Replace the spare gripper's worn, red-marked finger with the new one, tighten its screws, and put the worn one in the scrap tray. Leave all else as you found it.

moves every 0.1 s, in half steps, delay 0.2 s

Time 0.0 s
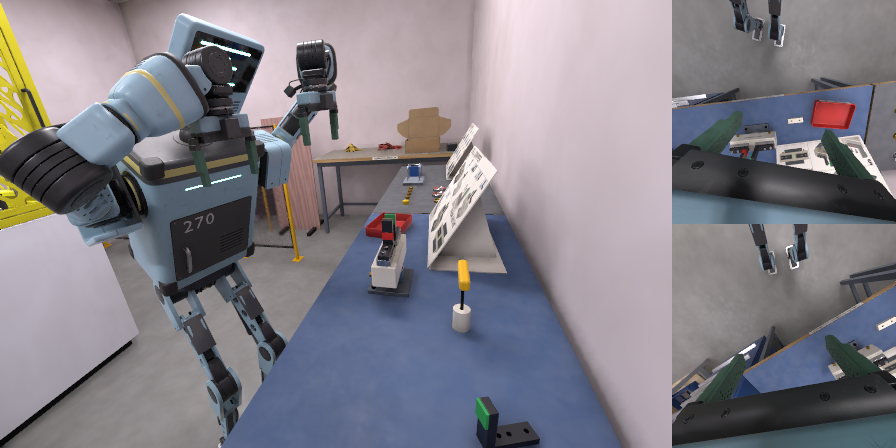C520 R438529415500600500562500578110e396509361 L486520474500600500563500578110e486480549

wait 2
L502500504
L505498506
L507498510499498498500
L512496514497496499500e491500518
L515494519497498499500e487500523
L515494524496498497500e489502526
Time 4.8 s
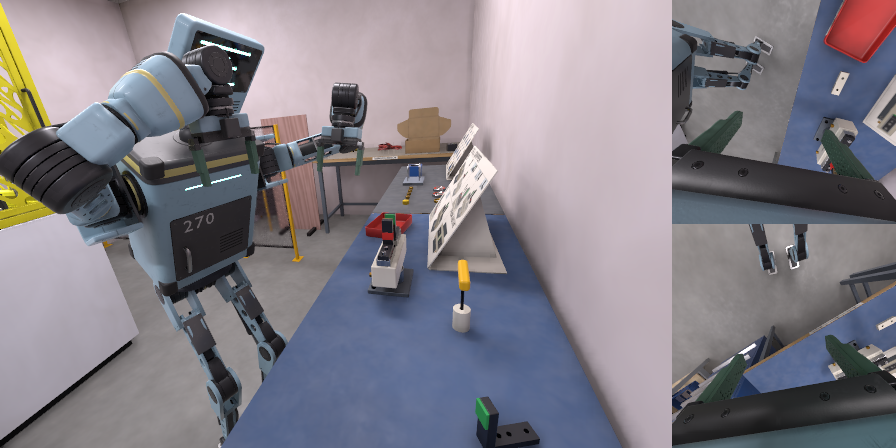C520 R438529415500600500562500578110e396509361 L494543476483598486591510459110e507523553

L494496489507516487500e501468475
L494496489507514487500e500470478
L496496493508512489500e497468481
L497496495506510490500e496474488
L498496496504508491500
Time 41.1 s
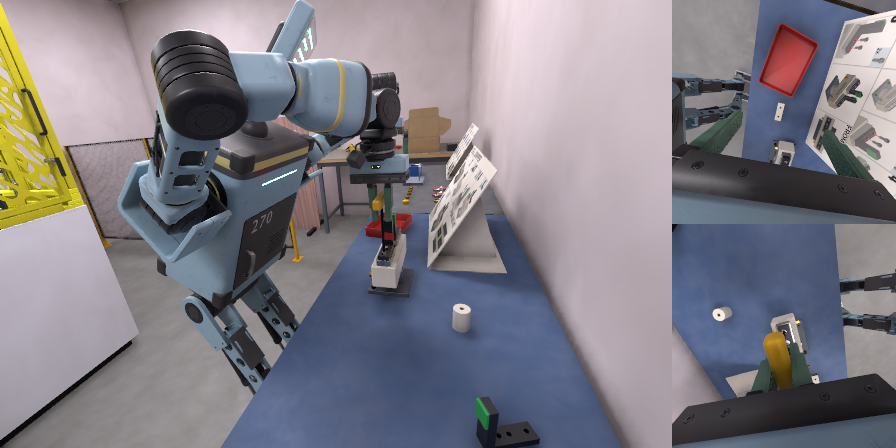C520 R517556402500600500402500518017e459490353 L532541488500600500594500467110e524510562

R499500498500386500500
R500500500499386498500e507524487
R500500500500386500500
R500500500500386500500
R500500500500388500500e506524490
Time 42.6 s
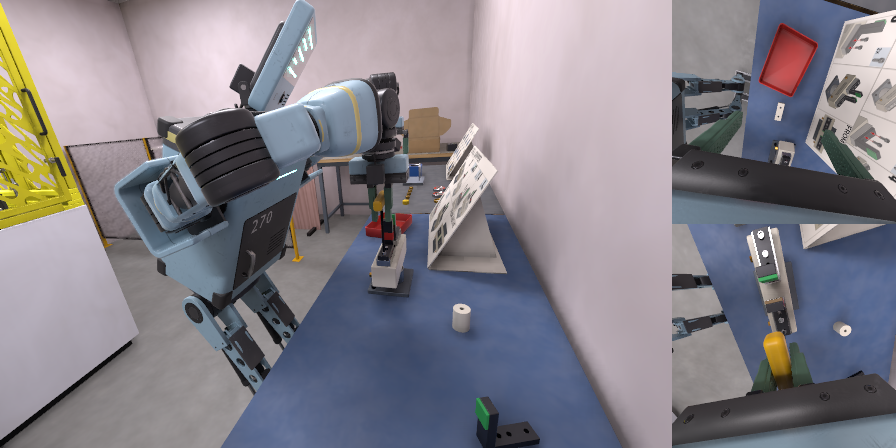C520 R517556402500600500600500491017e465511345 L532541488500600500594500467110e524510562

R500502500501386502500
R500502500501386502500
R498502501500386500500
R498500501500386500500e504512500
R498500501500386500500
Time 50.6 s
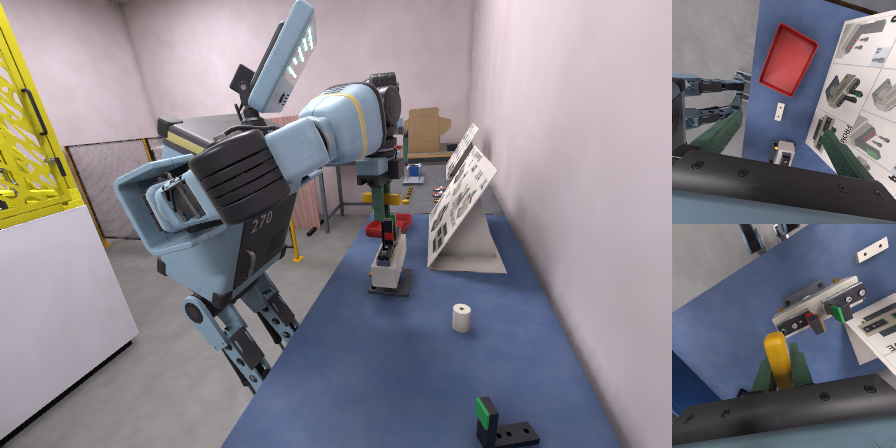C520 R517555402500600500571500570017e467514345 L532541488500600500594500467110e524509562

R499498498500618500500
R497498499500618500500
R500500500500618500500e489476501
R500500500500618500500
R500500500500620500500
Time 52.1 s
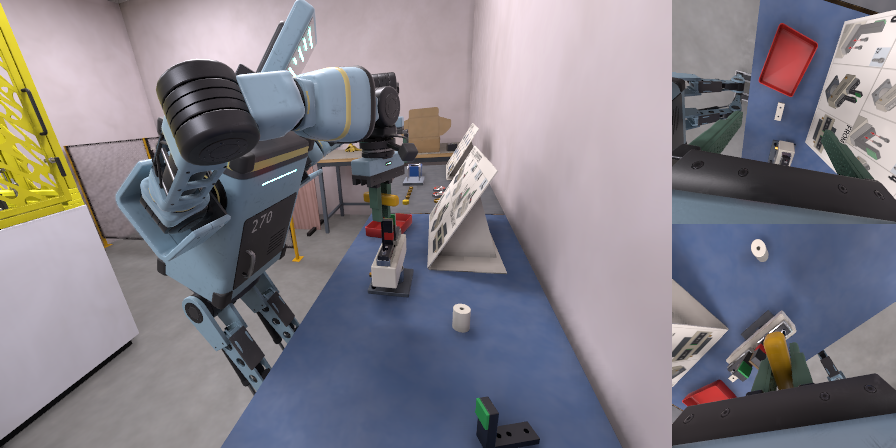C520 R517555402500600500415500448017e460494350 L532541488500600500594500467110e524510562

R500502500500592500500
R500506500500542500500
R500508500
hold
R500502500500500500500
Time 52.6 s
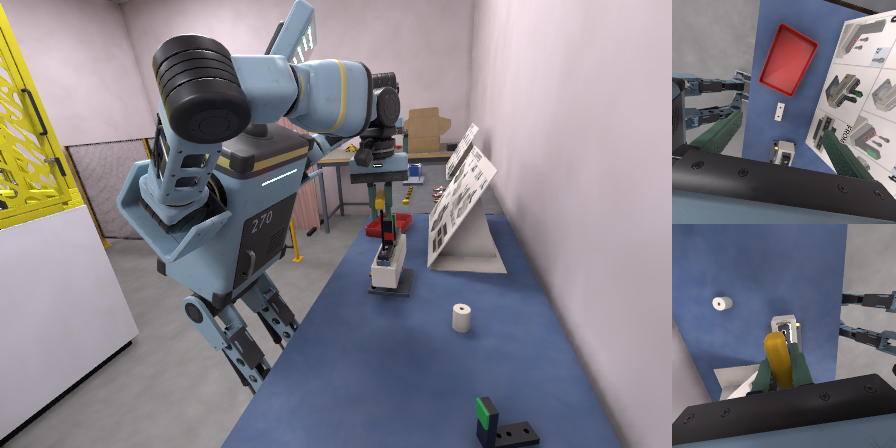C520 R517556402500600499402500520017e459490353 L532541488500600500594500467110e524510562

hold
hold
R499502498500450500500e502508495
R499502498500400500500
R499502498500382500500
R501502497500382500500
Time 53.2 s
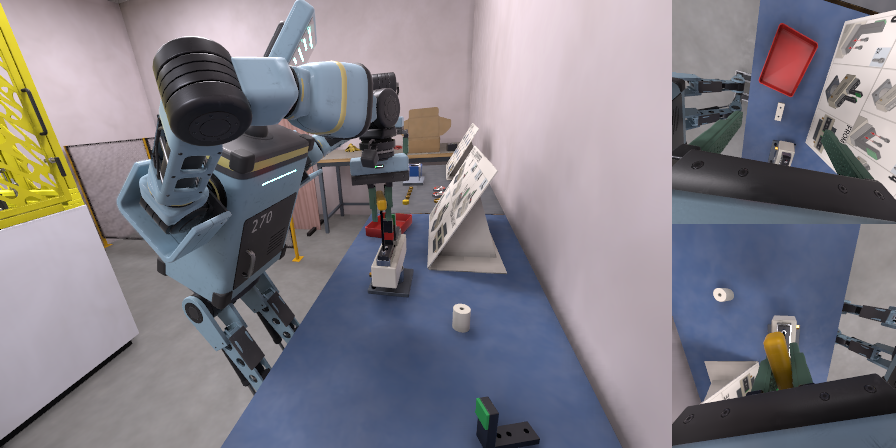C520 R516556402500600500401500484017e459492351 L532541488500600500594500467110e524510562

R501502497500382500500e509528486
R501502497500382500500
R499502498498380501500
R501502497498380501500
R501502497500382500500e507524492
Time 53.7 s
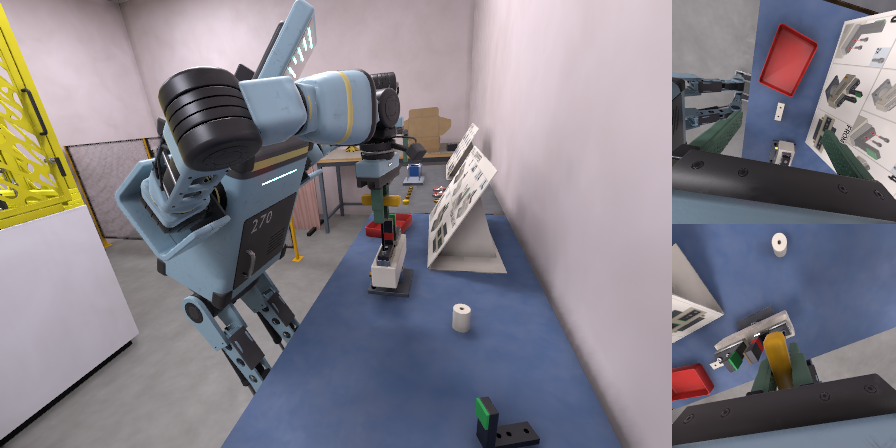C520 R517556402500600500472500404017e462500347 L532541488500600500594500467110e524510562

R501502497500382500500
R500502500499380498500
R500502500500382500500e505522493
R502502499500382500500
R502502499500380500500
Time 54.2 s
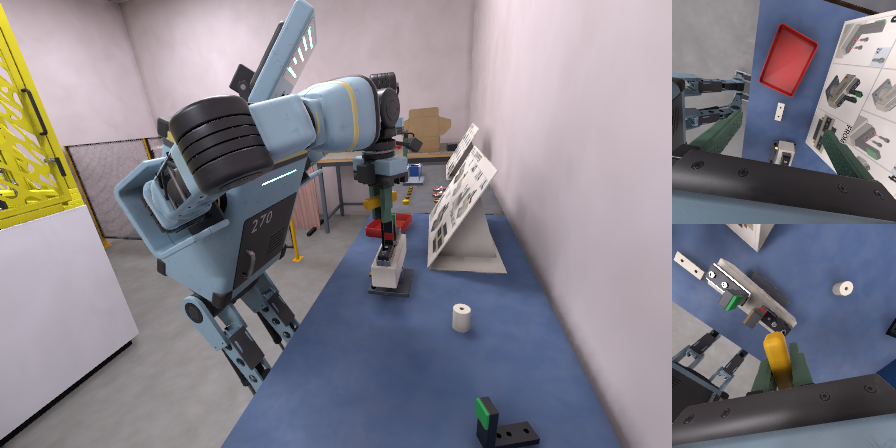C520 R517556402500600500574500433017e464507346 L532541488500600500594500467110e524509562

R502502499500380500500
R500502500500382500500e505518497
R500502500500384500500
R500502500500380500500
R500502500500382500500e506518499
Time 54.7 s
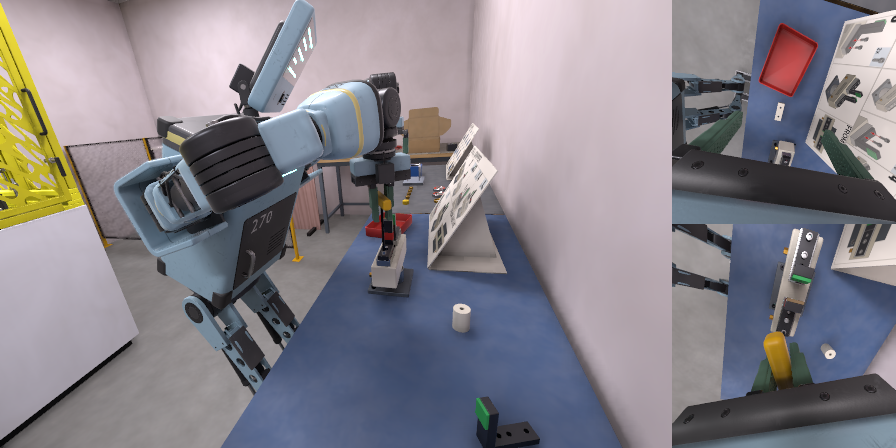C520 R517556402500600500592500538017e466513345 L532541488500600500594500467110e524510562

R500502500500382500500
R500502500498382501500
R500502500498380501500
R500502500500380500500e504514500
R500500500500388500500
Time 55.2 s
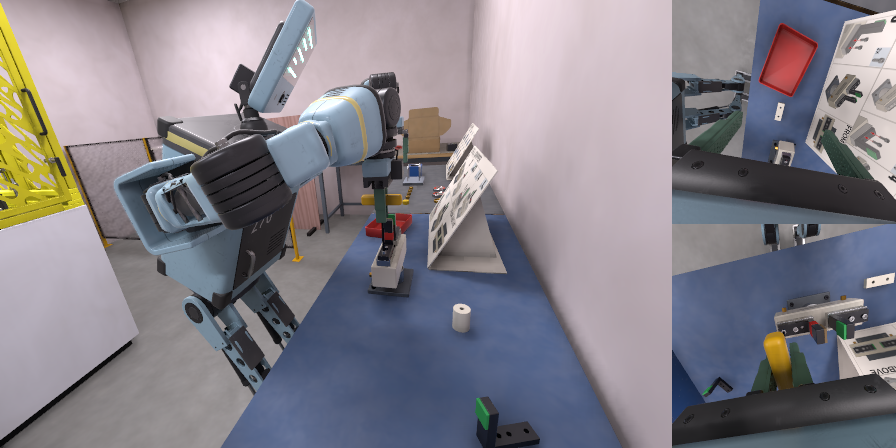C520 R517556402500600500506500600017e468518345 L532541488500600500594500467110e524510562

R500496500500432500500
R500490500498484501500e499488503
R500490500498546501500e489460501
R500496500500594500500e487462500
R500500500500616500500
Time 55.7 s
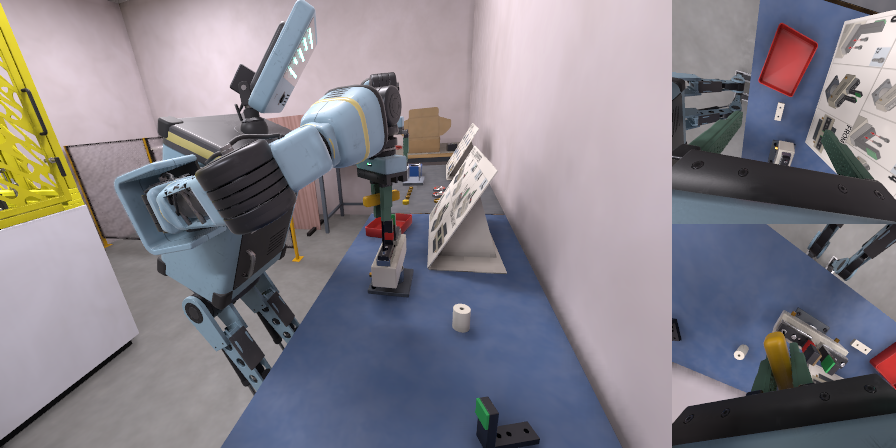C520 R517555402499600500468500595017e468516345 L532541488500600500594500467110e524509562

R500504500500620500500
R502502499500620500500e491480500
R501498497500618500500
R499498498500618500500
R499498498499618498500e488472502
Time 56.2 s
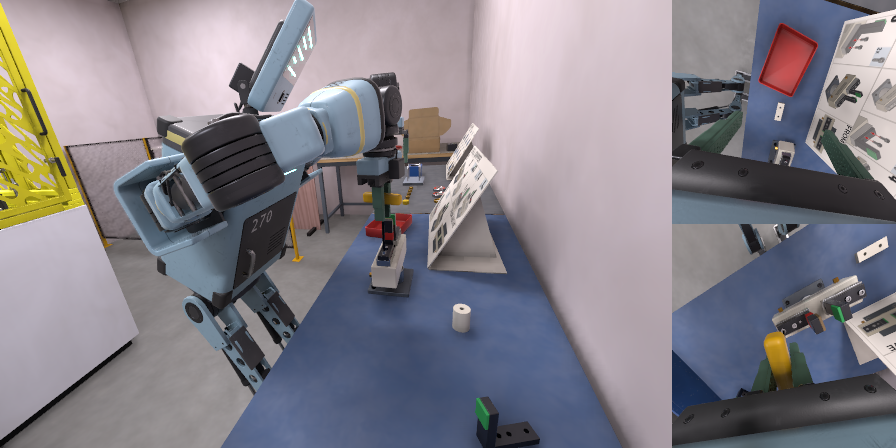C520 R517555402499600500571500570017e466510346 L532542488500600500594500467110e524510562

R499500498500618500500
R500498500500616500500
R498500501500612500500
R498500501500608500500
R499500498500608500500
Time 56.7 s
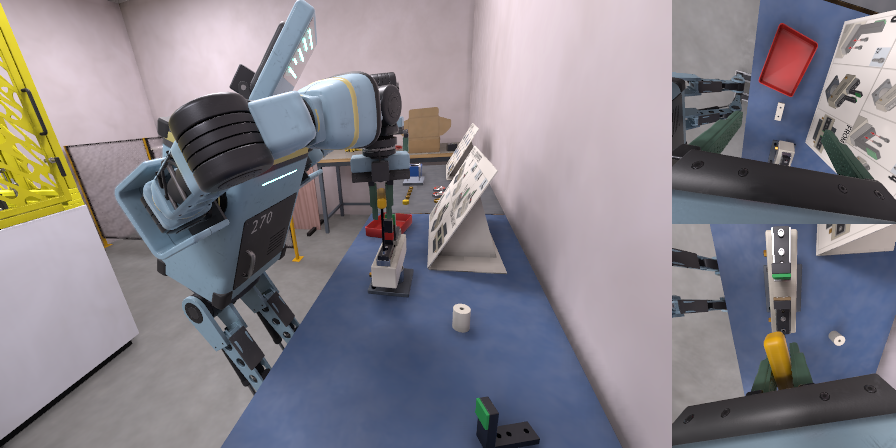C520 R517555402500600500595500469017e463504346 L532541488500600500594500467110e524510562

R500500500500612500500
R498500501500618500500
R499500503500618500500e492472511
R499500503500618500500
R500498500500618500500
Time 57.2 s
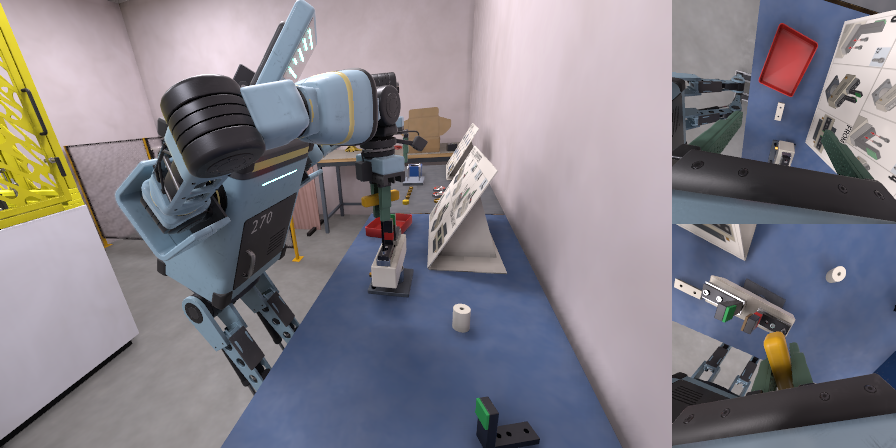C520 R517555402500600500517500402017e461499348 L532541488500600500594500467110e524510562

R500500500500618500500e489470514
R500498500500620500500
R501498502500618500500
R501498502500618500500e490466521
R501500502500620500500
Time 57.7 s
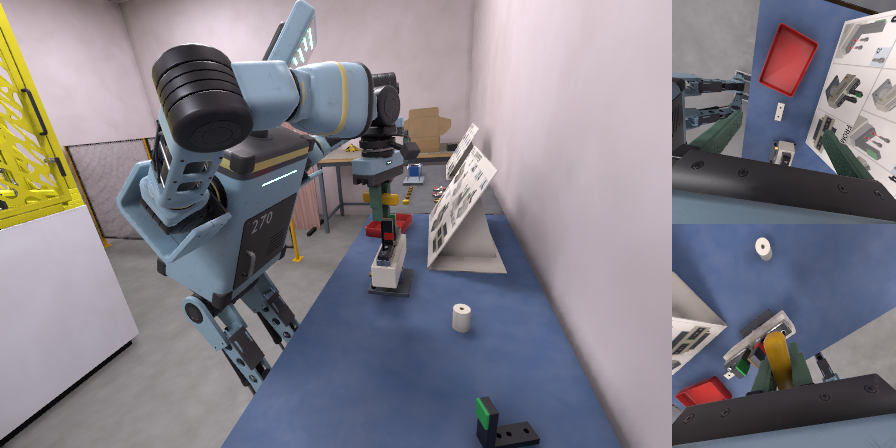C520 R517555402500600500419500441017e459491352 L532541488500600500594500467110e524510562

R501500502500618500500
R500504500500584500500
R500508500500534500500
R500508500
Re503508494
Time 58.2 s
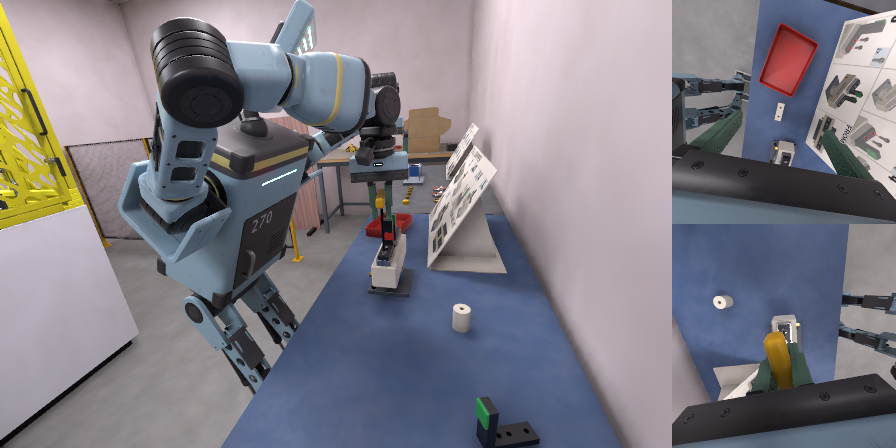C520 R517556402500600499402500520017e457485356 L532541488500600500594500467110e524510562

R500502500
hold
hold
R500502500500464500500e508528480
R499502498500416500500
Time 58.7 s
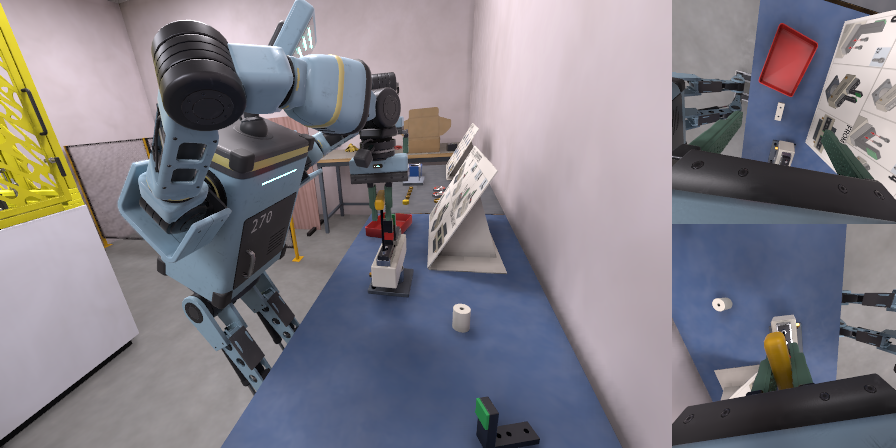C520 R517556402500600499402500520017e457486356 L532541488500600500594500467110e524509562

R499502498501388502500
R499502498500382500500
R499502498500380500500
R501502497500380500500
R501502497500382500500e511528490
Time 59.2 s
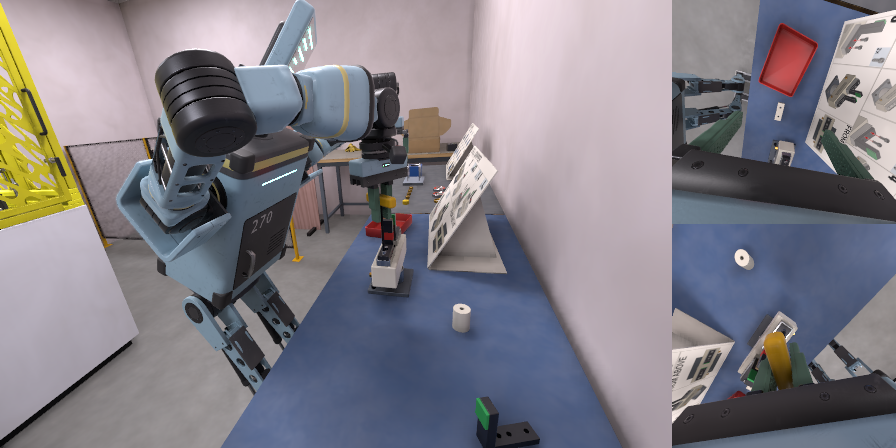C520 R516556402501600500428500430017e460496349 L532541488500600500594500467110e524510562

R501502497500382500500
R501502497500380500500
R501502497500380500500e507524492
R502502499500386500500e503510496
R502502499499392498500
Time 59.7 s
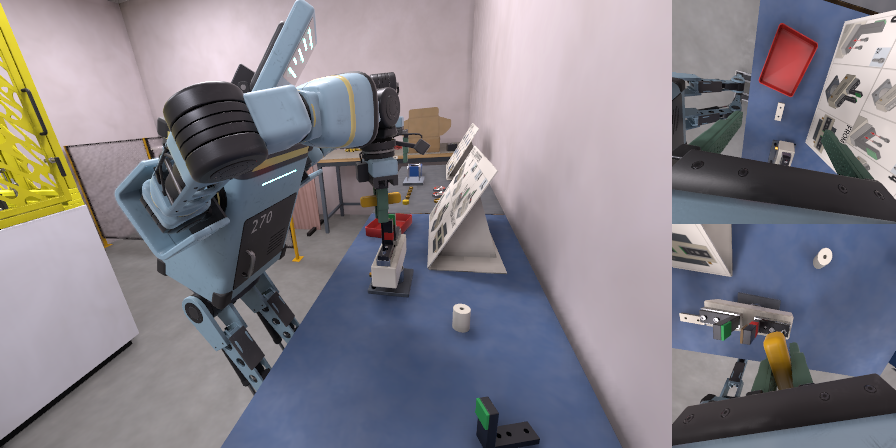C520 R517556402500600501532500405017e463503346 L532541488500600500594500467110e524510562

R500502500499392498500
R502502499500388500500e507520496
R502502499500384500500
R502502499500382500500
R500502500500382500500e508520498
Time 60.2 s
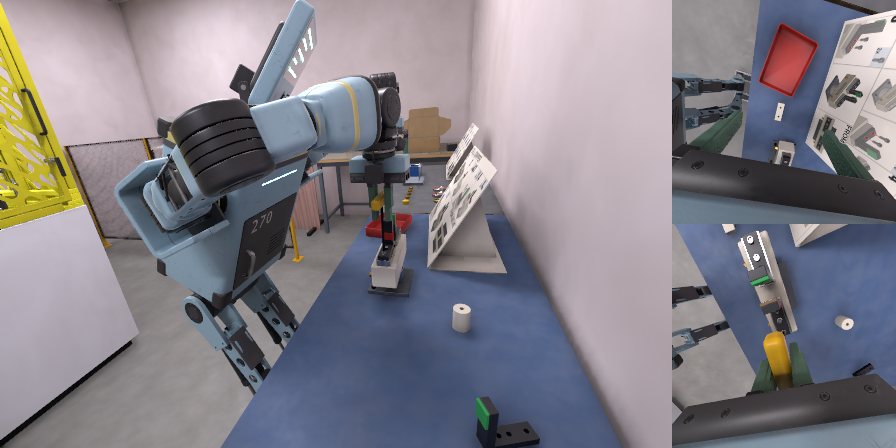C520 R517556402500600500598500481017e464508346 L532541488500600500594500467110e524510562

R500502500500382500500
R500502500500382500500
R500502500500380500500e506516499
R500502500500380500500
R500502500500380500500
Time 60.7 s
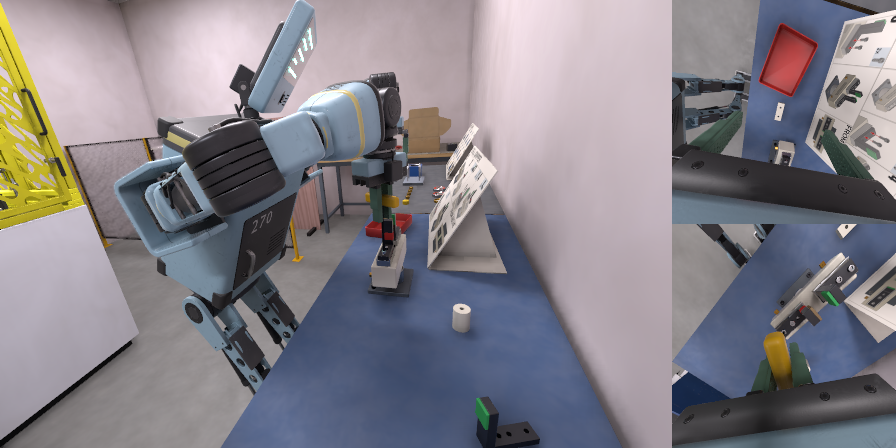C520 R517556402500600500560500580017e466513345 L532541488500600500594500467110e524510562

R500502500500382500500
R498502501500382500500e504512500
R498498501500404500500
R500492500500452500500
R500490500498508501500
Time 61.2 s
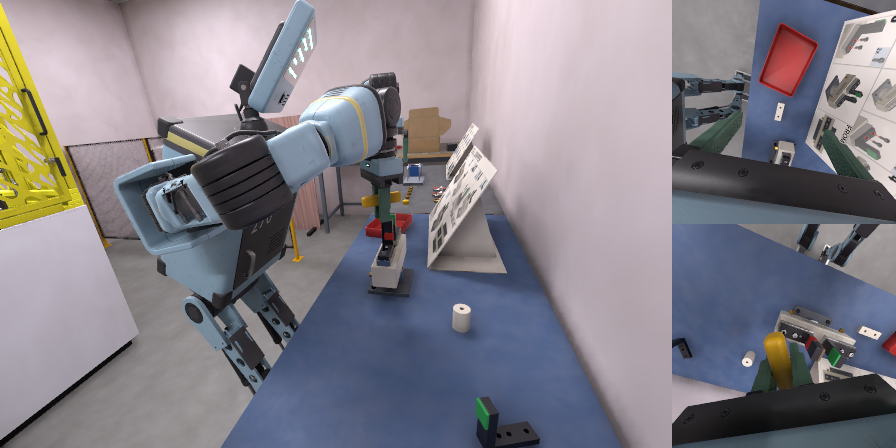C520 R517556402500600500459500591017e468518345 L532542488500600500594500467110e524510562

R500494500498566501500
R500500500500602500500
R502500499500614500500
R500500500500614500500e491478500
R500500500500614500500
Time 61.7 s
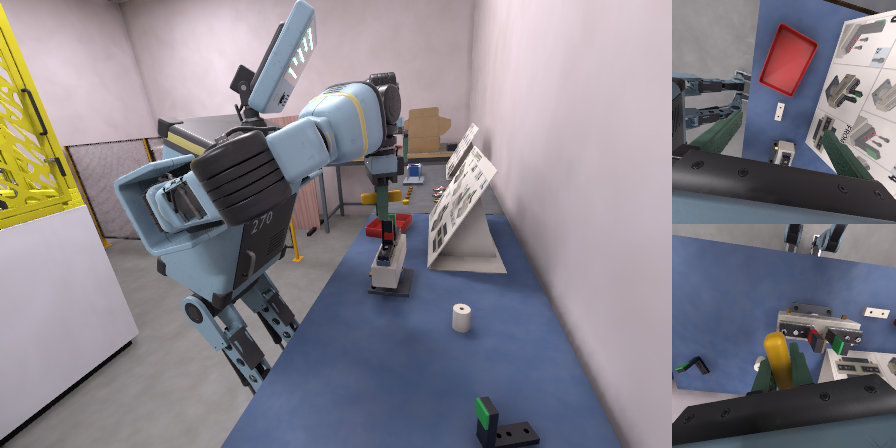C520 R517554402500600500518500598017e467515345 L532541488500600500594500467110e524510562

R500500500500616500500
R499500498502616499500
R499500498500616500500e488476499
R499498498500612500500
R500498500500614500500
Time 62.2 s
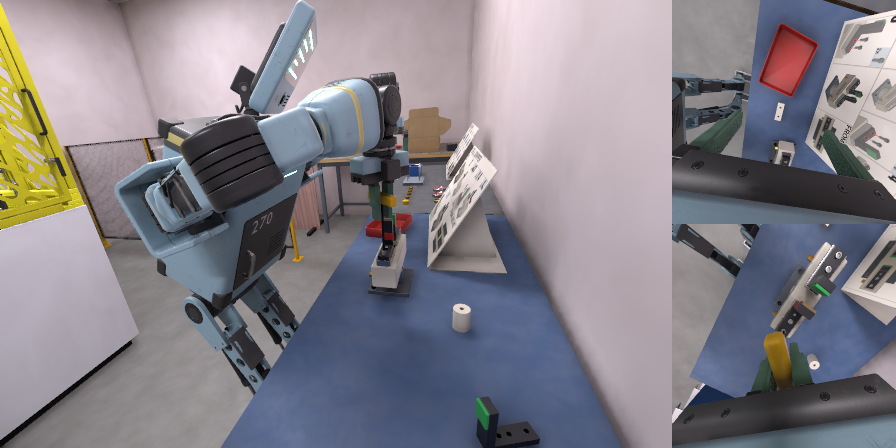C520 R517555402500600500596500529017e465510345 L532541488500600500594500467110e524510562

R500502500500614500500
R500500500500612500500e492474506
R498500501500608500500
R498498501500608500500
R498500501500610500500
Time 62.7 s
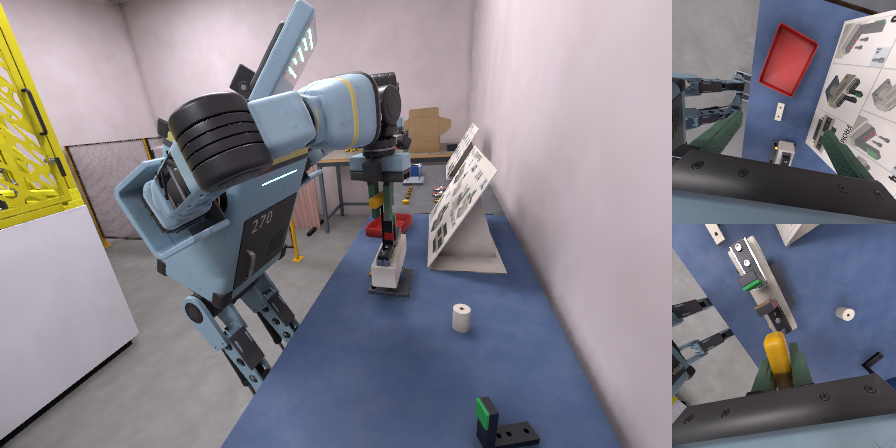C520 R517555402500600500572500431017e463504346 L532541488500600500594500467110e524510562

R500500500500612500500
R500500500500612500500
R500500500500614500500
R500498500500614500500
R500500500500602500500
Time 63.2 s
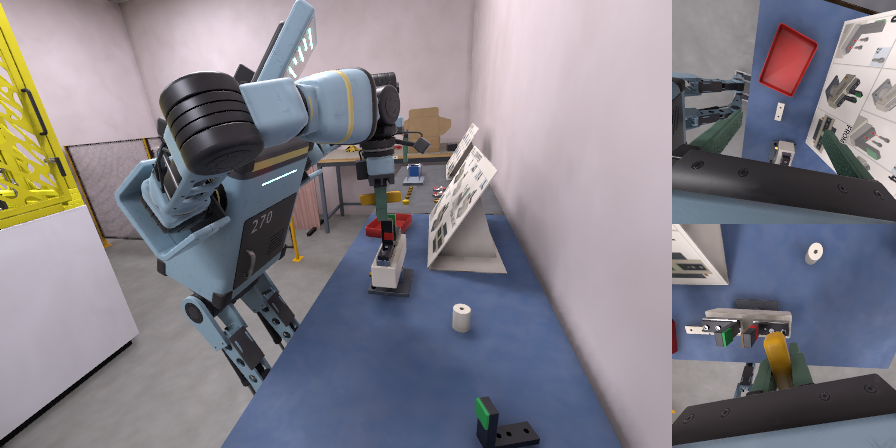C520 R517555402500600500475500403017e461499348 L532541488500600500594500467110e524510562

R500506500500558500500
R500510500
hold
hold
R500502500498454501500e504506498
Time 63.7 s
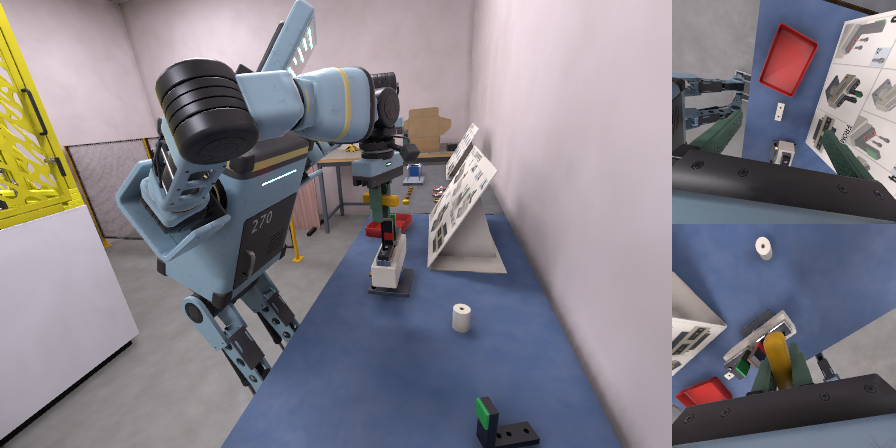C520 R516556402501600500434500425017e460496349 L532541488500600500594500467110e524510562

R500502500498408501500
R502502499500390500500
R502502499500390500500e510526493
R500502500500390500500
R500502500500390500500
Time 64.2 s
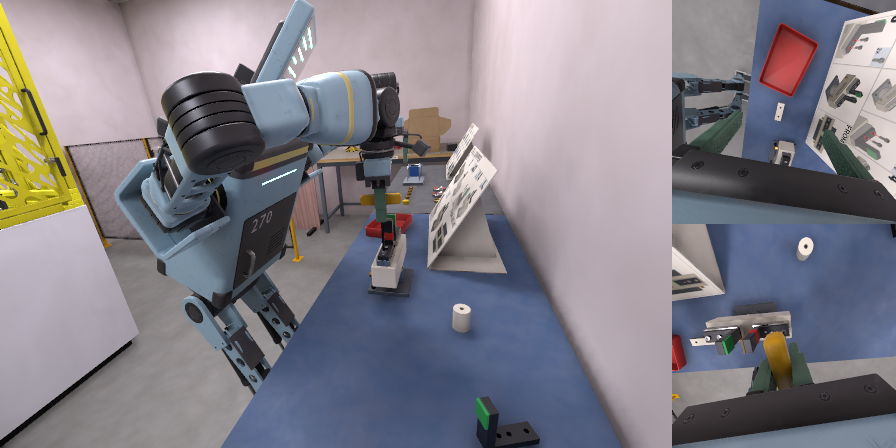C520 R517556402500600500503500400017e462501347 L532541488500600500594500467110e524510562

R500502500500390500500e504522491
R500502500500390500500
R500502500500390500500
R502502499501390502500e506522495
R502502499501390502500
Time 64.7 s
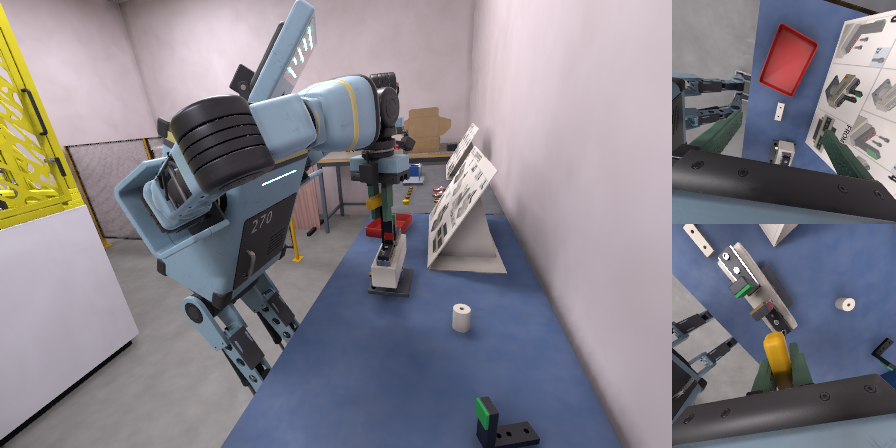C520 R517556402501600499587499451017e464507346 L532541488500600500594500467110e524510562

R500502500500390500500
R500502500500390500500e505518497
R500502500501388502500
R500502500501392502500
R500502500500392500500e506516499
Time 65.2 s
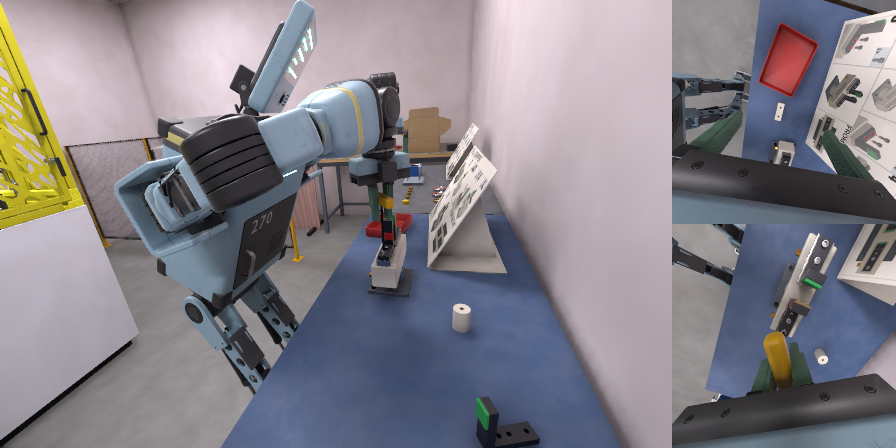C520 R517556402500600500586500551017e466512345 L532542488500600500594500467110e525510562

R498502501500390500500
R500502500500390500500
R500502500501390502500
R500502500501390502500e504514500
R498502501500390500500
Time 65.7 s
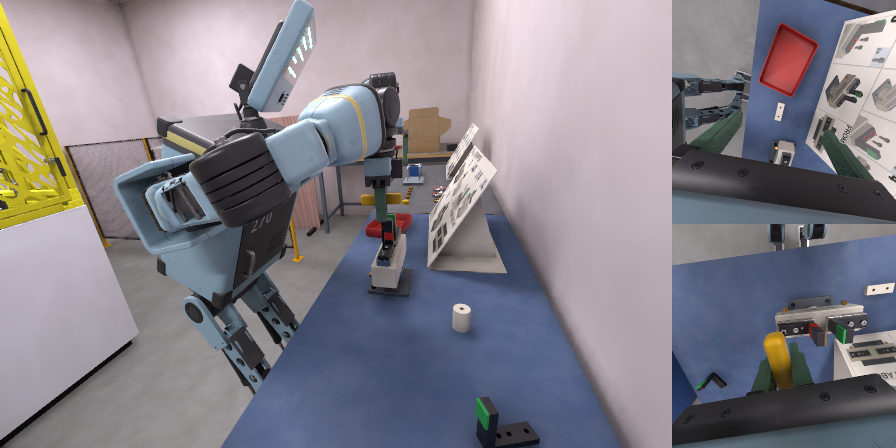C520 R517555402500600500499500600017e468518345 L532541488500600500594500467110e524509562

R498502501500398500500
R500502500498438501500
R500502500498478501500
R500502500500496500500
hold
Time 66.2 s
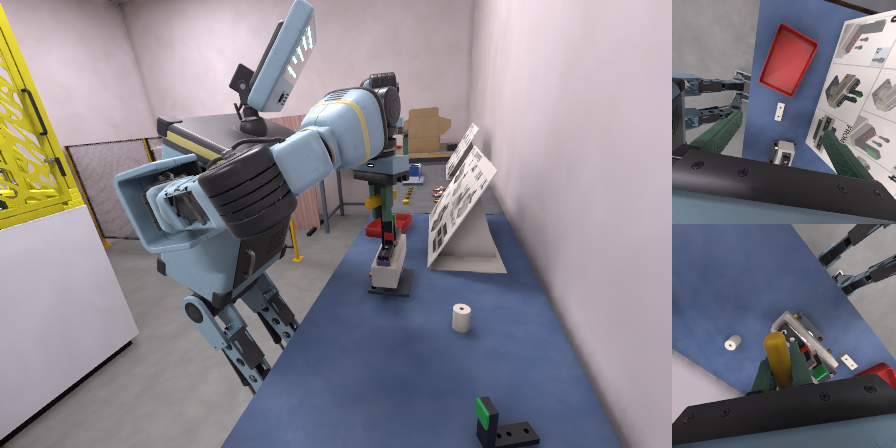C520 R517555402500600500435500576017e469520345 L532541488500600500594500467110e524509562

R500500500
R500492500
R500482500500508500500
R499482503500538500500
R499492503500572500500e497478504
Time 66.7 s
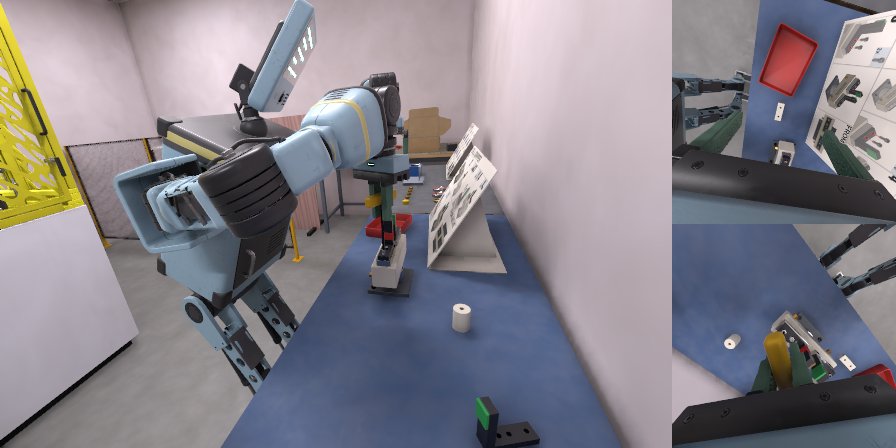C520 R517554402500600500436500577017e469519345 L532541488500600500594500467110e524509562

R502498504500596500500e488458502 Le502504499
R502498504500606500500e486456503
R502498504500608500500
R502502504500610500500
R502500504500610500500e492478502
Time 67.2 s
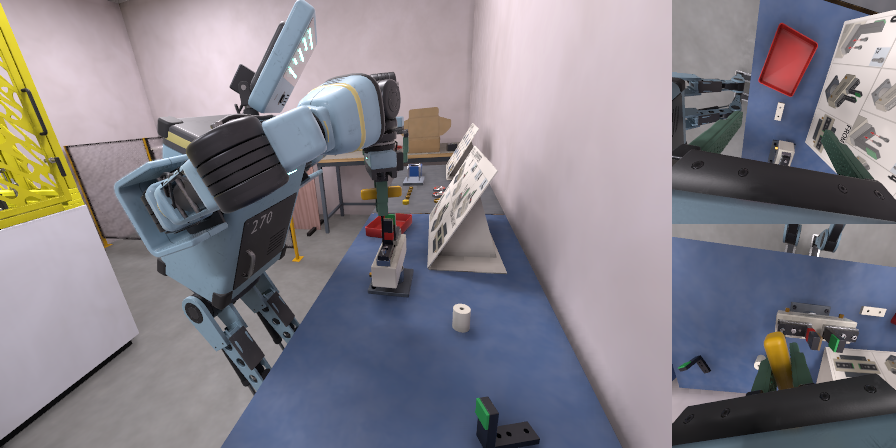C520 R517553403499600500518500598017e467511346 L532542488500600500594500467110e525510562

R500500504502610499500
R500500504502610499500
R502502504500610500500e495478507
R502500504500610500500
R502500504500608500500
